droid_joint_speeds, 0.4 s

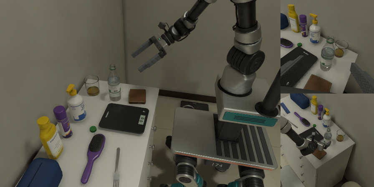R joints -39 18 -65 140 106 54 44, 499 -10 219, 73 36 -58, 44 -90 0, 128. Torso joints 195. Camera 311 866 772, 15 -75 -65, -98 -20 1

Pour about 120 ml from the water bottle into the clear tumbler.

[0.16, 0.43, 0.28, -0.14, 0.36, 0.21, -0.06, 0.31, 0.000]
